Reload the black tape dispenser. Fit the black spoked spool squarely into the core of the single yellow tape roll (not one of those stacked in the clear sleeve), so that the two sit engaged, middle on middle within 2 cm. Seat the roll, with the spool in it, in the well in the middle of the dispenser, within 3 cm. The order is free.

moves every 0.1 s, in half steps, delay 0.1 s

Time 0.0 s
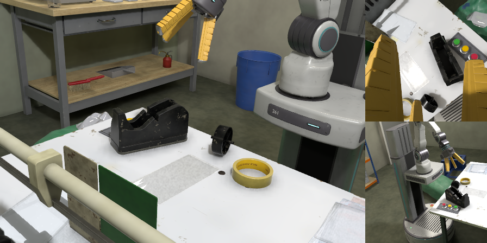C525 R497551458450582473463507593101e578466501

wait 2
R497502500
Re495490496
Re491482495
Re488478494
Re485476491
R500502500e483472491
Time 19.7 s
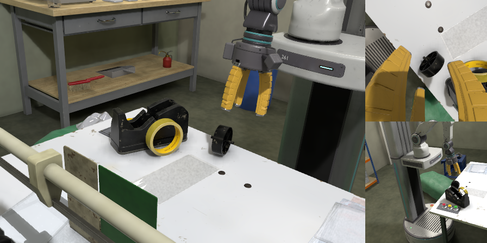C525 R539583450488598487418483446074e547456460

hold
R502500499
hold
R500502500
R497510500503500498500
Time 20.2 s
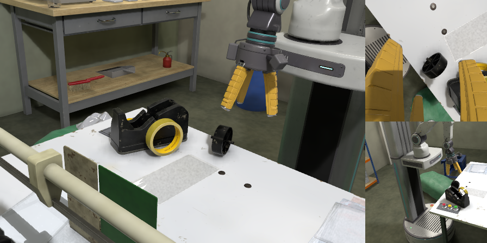C525 R540583450489598487418483445090e548456460

R493522501508502494500
R488542501511504489500
R486560501516504485500
R487570500515504486500
R491570502508502491500
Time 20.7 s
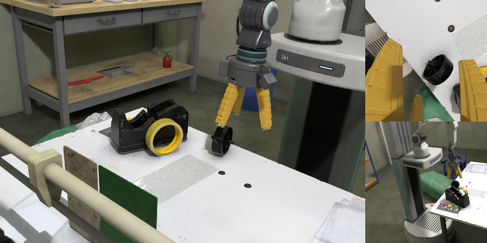C525 R537595450498600498416497447090e541468454

R497560502505500496500
R498548501
R500532500
R500520500
hold
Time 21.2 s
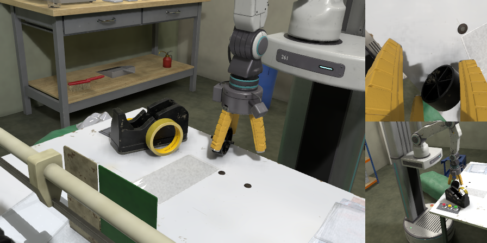C525 R537607450500600500415500447090e537479450

hold
hold
R498500501500500500474
R498502501
hold
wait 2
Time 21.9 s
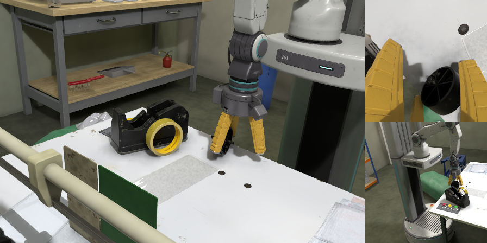C525 R537607450500600500415500447089e537480450

hold
hold
hold
hold
hold
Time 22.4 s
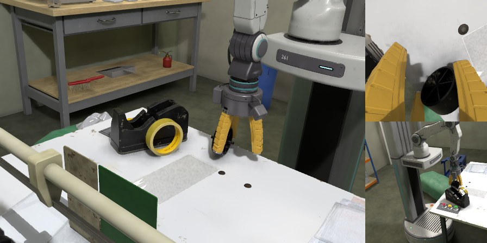C525 R537607450500600500415500447078e537480450

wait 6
R498494501
R498490501
R492482496498504501500
R484480492497506502500
R472484486497510502500
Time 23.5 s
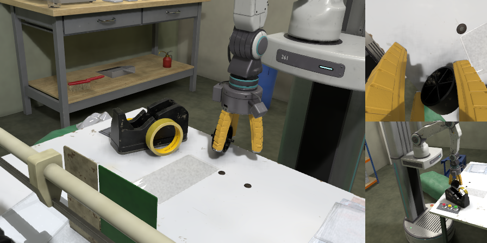C525 R535604449499600499415499448078e537477452

R463492481495512504500
R461496479494512505500
R467498483494510505500
R477500487497508502500
R487500493498504501500
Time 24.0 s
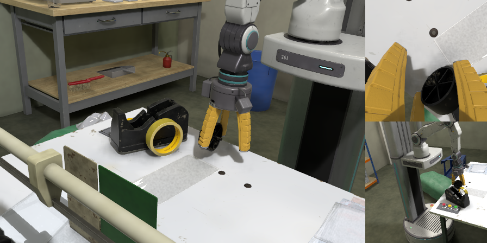C525 R527603444495600495410494457078e536476453

R493500498498502501500
hold
hold
hold
R492500496500502500500
R483500491502504499500
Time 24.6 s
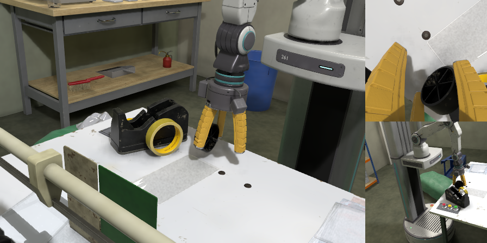C525 R526603444495600495409493458078e535476454

R469502483502506499500
R457504477502508499500
R449506474502512499500
R448506472500512500500
R449504476500510500500
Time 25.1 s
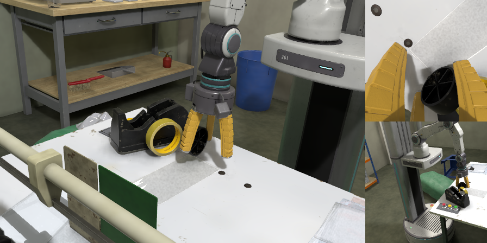C525 R516604438496600496406495465078e532480454

R452504484500510500500
R462504497500510500500
R475504510500508500500
R485502514500506500500
R493500511500504500500
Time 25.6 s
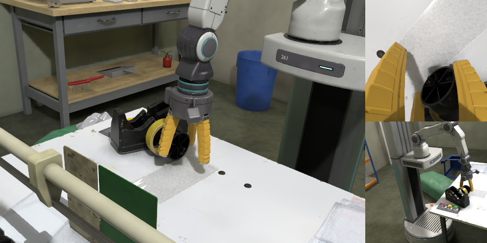C525 R506605436496600497404496473078e529484456

R496500505
hold
hold
hold
R497500502500502500500
R494498505
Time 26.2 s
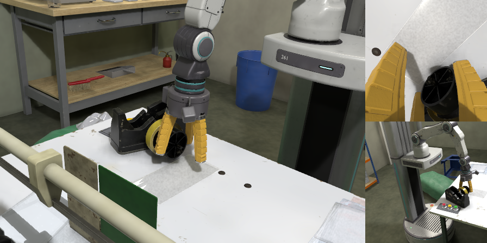C525 R505605437496600497403496475078e528484457

R493498508500502500500
R495498509
R494500515
R492500519
R492500519
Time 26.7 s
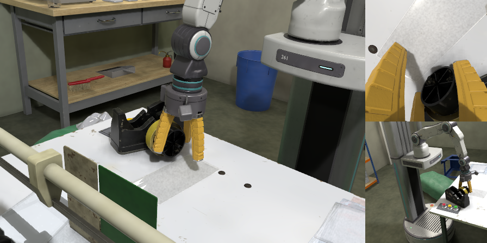C525 R503605440496600497403496476078e527484459

R492500516500498500500
R492500516
R491500515
R492500509500508500500
R491500502500516500500
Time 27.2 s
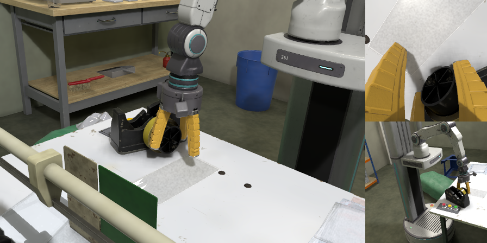C525 R501605443496600497403496476078e525484461

R492498499500520500500
R490498497498522501500
R490498497497524502500
R492500499497522502500
R494500502498514501500
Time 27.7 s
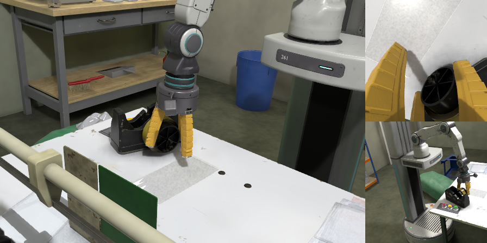C525 R499605443495600496400495495078e525484461

R495500504
R496500505502500499500
R498500507
R498500507
R496498505
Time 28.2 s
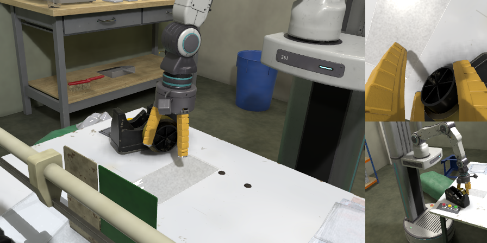C525 R498605444495600497400495499078e524484462

R498498504
hold
hold
R502498496502500499500
R509494488
R514488476
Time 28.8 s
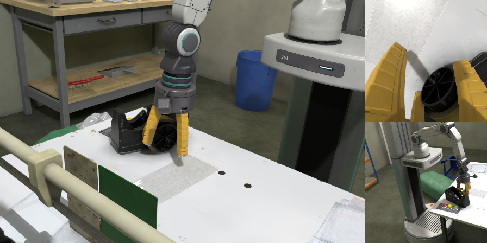C525 R498605444496600497400496499078e525484462

R520486467502500499500
R522488463
R522494466502500499500
R518504474
R512512483500498500500
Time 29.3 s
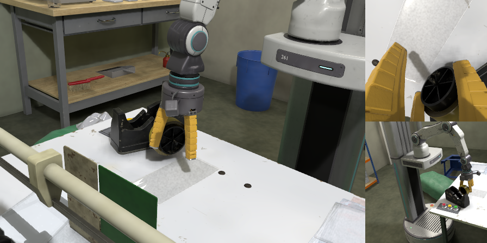C525 R503602435497600498400497499078e529483456

R505514491
R502508496500498500500
R500504500
hold
hold
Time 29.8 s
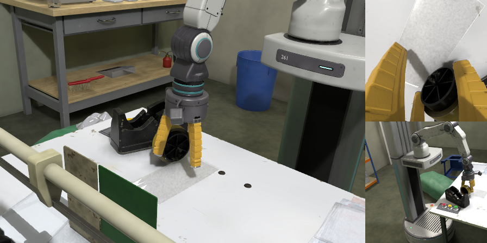C525 R504605433497600498400497498078e529485455

hold
hold
R500502500495502504500
R500502500493504508523
R500502500495504506500
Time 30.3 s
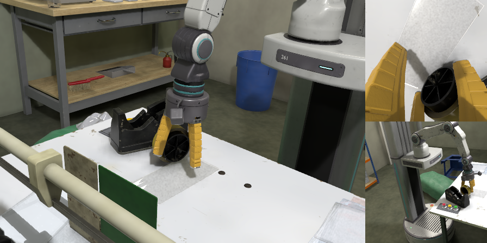C525 R504605433495600495400495499078e530485455

hold
hold
R500498500500500500500
hold
hold
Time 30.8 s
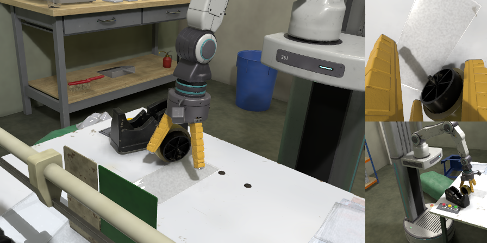C525 R504605433494600494400494500101e530484455

R500492503
R500480503502498499500
R498462501503496498500
R498448504505496496500
R492446516504498495500
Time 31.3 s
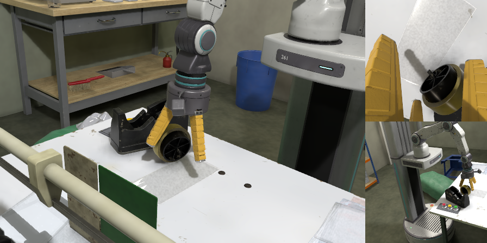C525 R504598433495600496400495498101e531479457

R485456529505500494500
R479476539505502494500
R477494538504504495500
R483504531502506496500
R489504519
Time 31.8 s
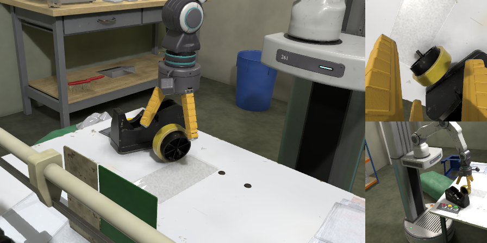C525 R500592441500600500400500500101e528475463

R495502509
R498500504500500500500
hold
hold
R498504501500500500465
R498508501
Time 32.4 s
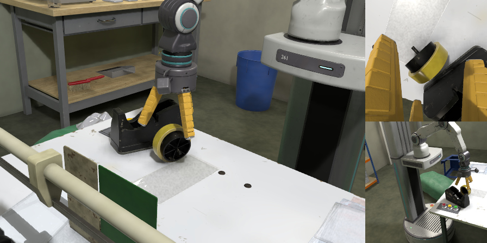C525 R499593443500600500400500501101e528476463

R498516504
R496518505500498500500
R496516505
R500510503
R501504502
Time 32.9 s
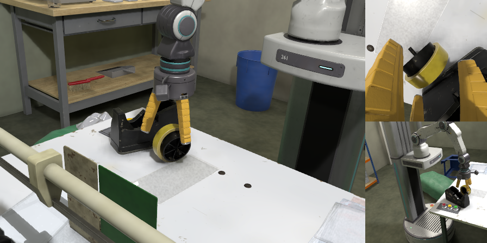C525 R498597443500600500400500500081e526479463

hold
R500500500500500500467
R498500501
hold
hold
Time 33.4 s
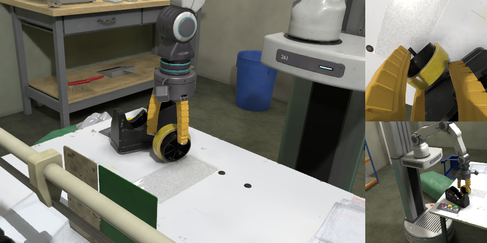C525 R498597443500600500400500500066e526479463

hold
hold
hold
hold
R501500502500500500497
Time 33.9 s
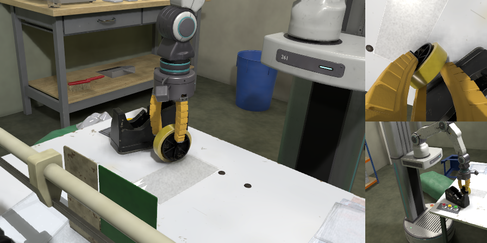C525 R498597443500600500400500500041e526479463

hold
R500500500
hold
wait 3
R500500500500500500540
R500500500500500500540
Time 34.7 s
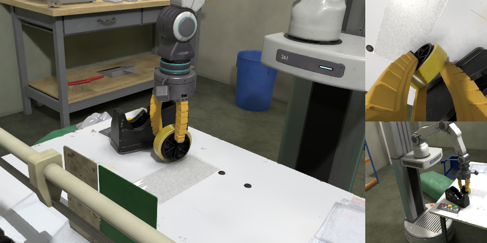C525 R498597443500600500400500500041e526479463

R501500502500500500540
R500500503500500500540
R498500501500500500538
hold
hold
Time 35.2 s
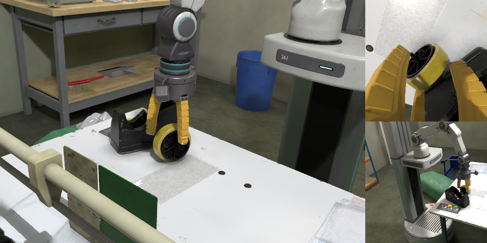C525 R498597443500600500400500500079e526479463

hold
hold
hold
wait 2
R501506502
R501514502
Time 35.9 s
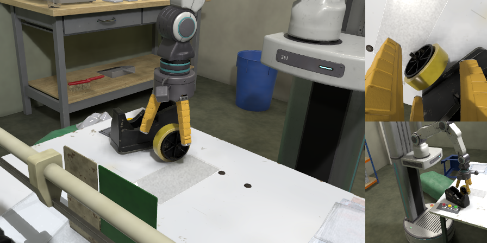C525 R498598443500600500400500500092e526479463

R501526502
R500534500
R500536500
R500532500
R501524502
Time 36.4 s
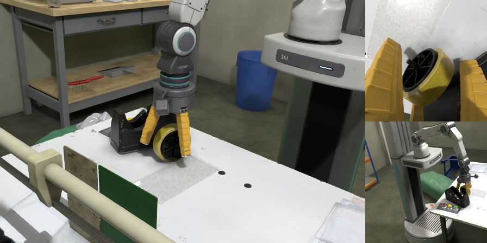C525 R499606443500600500400500500092e524486461

R501514502
R500506500
hold
hold
R501500502500500500480
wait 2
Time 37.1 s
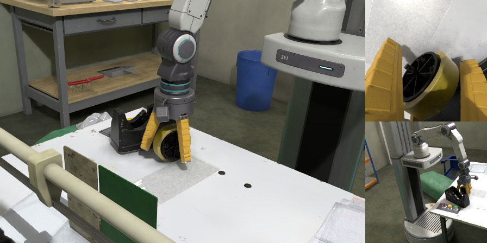C525 R499608444500600500400500500092e524488461

R498498501
hold
hold
hold
hold
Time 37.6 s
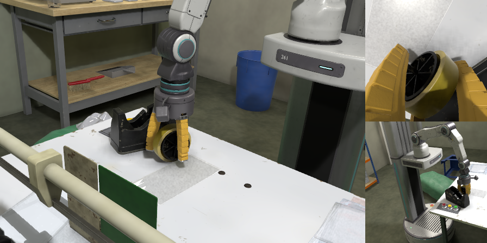C525 R499608444500600500400500500073e524488461

R500500500500500500490
R500502500
R500504500
R501506502
R501506502
hold
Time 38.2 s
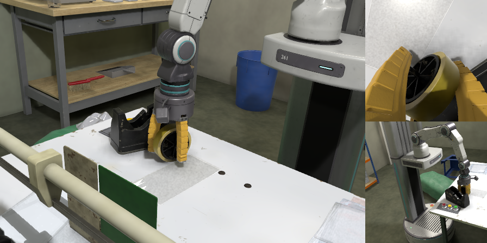C525 R499609444500600500400500500064e523489461

hold
R498500501500500500497
hold
R500498500500500500508
R500498500
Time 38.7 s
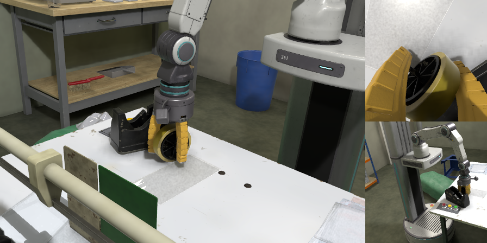C525 R499609444500600500400500500062e523489461

hold
hold
hold
hold
R501500502500500500495
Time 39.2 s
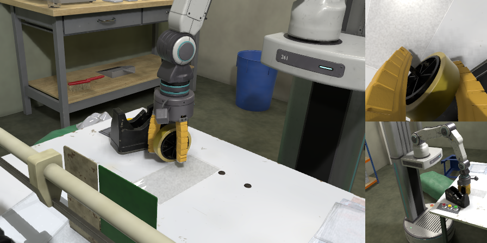C525 R499609443500600500400500500063e523489461

hold
R500500500500500500497
R498500501500500500505
hold
R500500500500500500509
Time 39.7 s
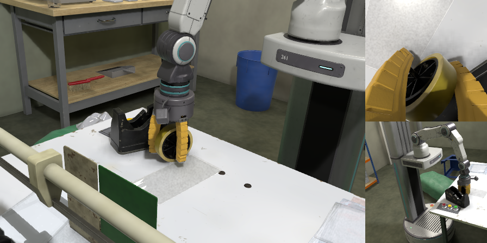C525 R499609444500600500400500500060e523489461

hold
hold
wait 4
R500500500500500500512
hold
hold
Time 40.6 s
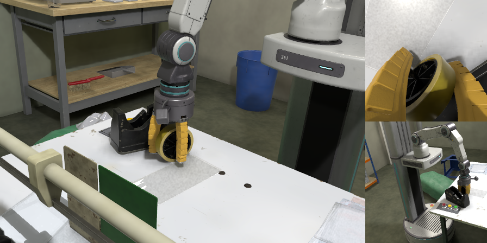C525 R499609443500600500400500500060e523489461

hold
hold
hold
R500496503
R500490503
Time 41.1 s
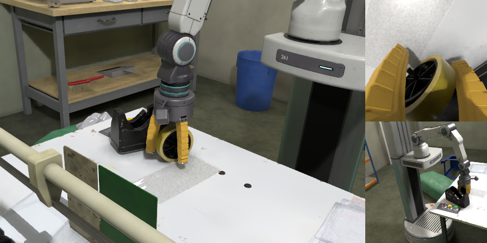C525 R499609443500600500400500500073e523489461

R501480502
R502466503
R504456505500502500500
R502454506500504500500
R502462503500504500500
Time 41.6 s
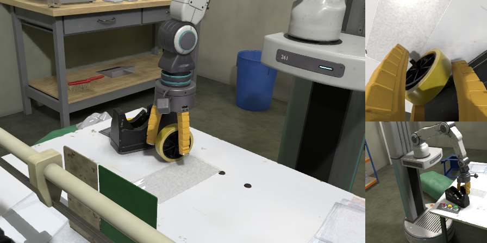C525 R499601444500600500400500501073e525481463

R502474503500504500500
R502484503500502500460
R500492503500502500460
R498496501500500500460
hold
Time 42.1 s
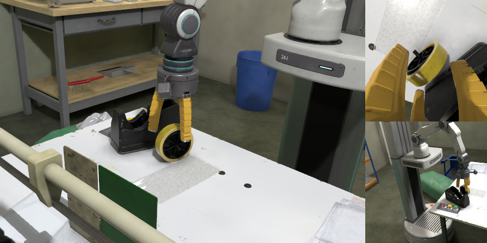C525 R500596445500600500400500503072e527477464

R500498500500500500460
R500500500500500500460
R500500500500500500466
hold
hold
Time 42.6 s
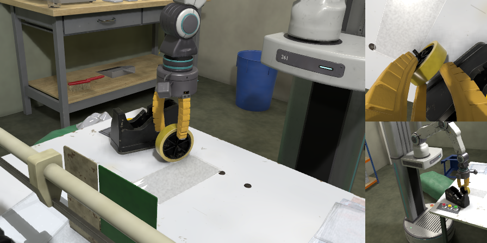C525 R500596445500600500400500503037e527477464

hold
hold
hold
hold
R500486500
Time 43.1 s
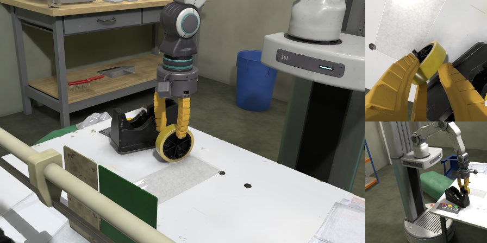C525 R500595445500600500400500503034e527477464

R500468500498500501500
R500436500498500504500
R500412503498500504500
R491400512496498505500
R480406526496498505500
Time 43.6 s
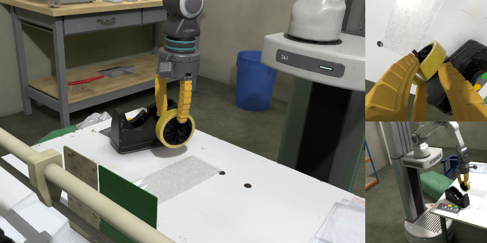C525 R500581445497600498400497503034e533463469

R461438551500494503500
R444472571502492499500
R440496576505492491500
R449504568507492487500
R464506548505494486500
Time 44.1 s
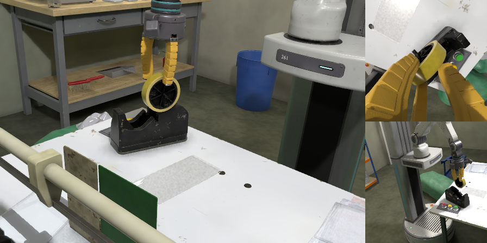C525 R488569460499600500400499497034e528461480

R479506529503496490500
R491502512
R497500502502500499500
R500500500500500500500
hold
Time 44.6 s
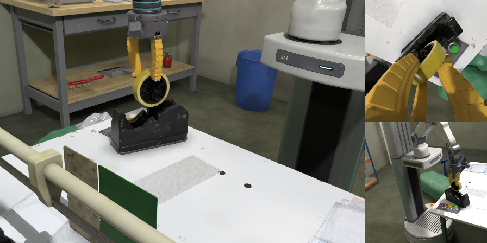C525 R484570465505600502400505495034e525464482

hold
R500504500
R500512500
R502522499
R502530499
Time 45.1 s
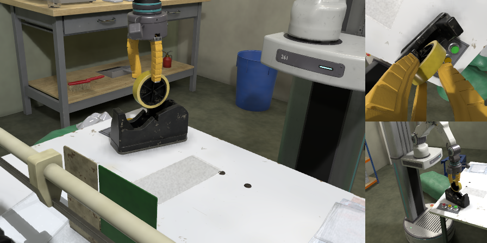C525 R484572465505600502400505494034e524465482

R502536499
R500538500
R500536500
R500534500
R500528500
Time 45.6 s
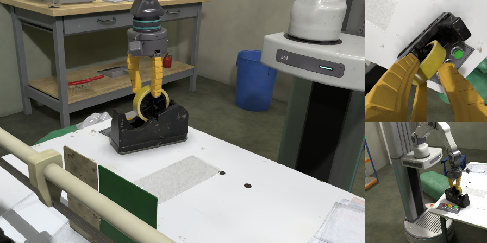C525 R484582465505600502400505494034e521472480

R500524500
R501520502
R501516502
R501510502
hold
